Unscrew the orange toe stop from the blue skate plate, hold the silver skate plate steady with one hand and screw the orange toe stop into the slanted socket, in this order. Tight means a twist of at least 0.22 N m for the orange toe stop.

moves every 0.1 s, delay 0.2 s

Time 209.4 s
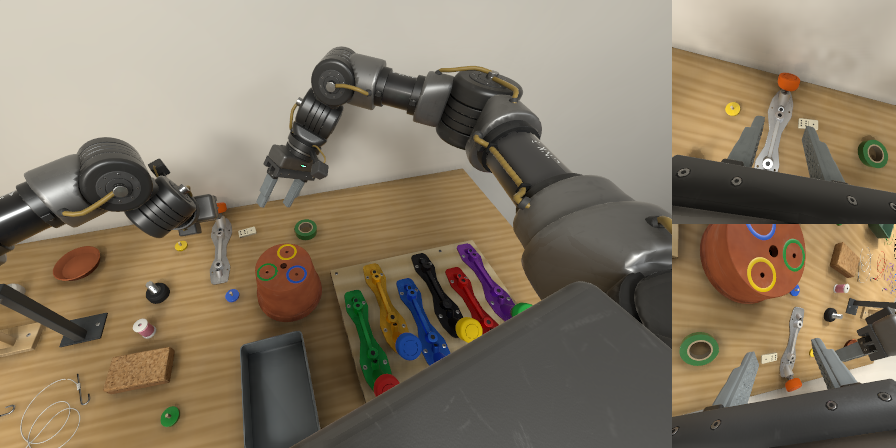C550 R467616363451582470439443445064e557558359 L425623362483576562596500526046e386563284

hold
hold
hold
hold
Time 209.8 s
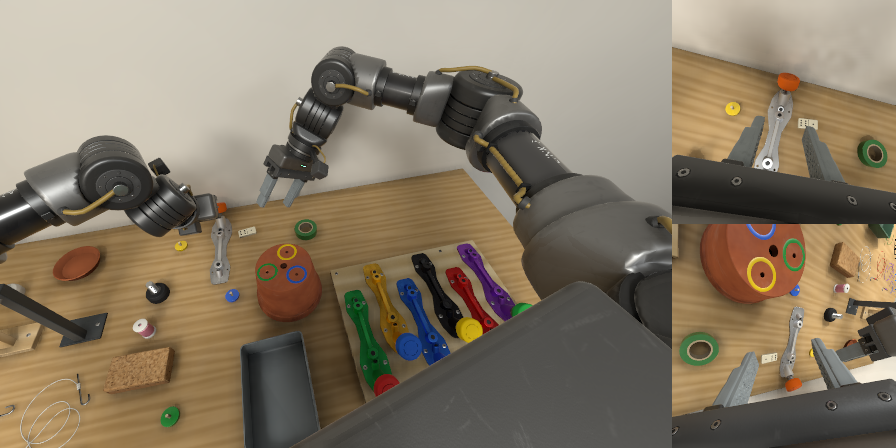C550 R467616363451582470439443445064e557558358 L425623362483577562596500527046e387563284

hold
hold
hold
hold
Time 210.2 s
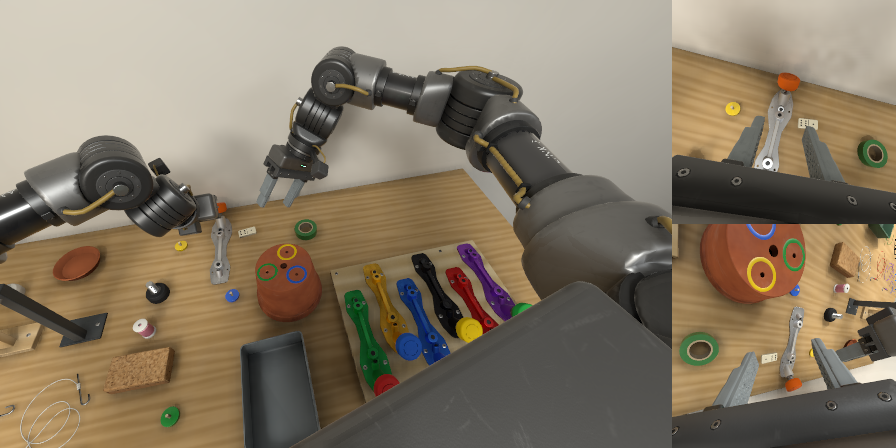C550 R467616363451582470439443445064e557558358 L425623362483577562596500527046e387563284

done
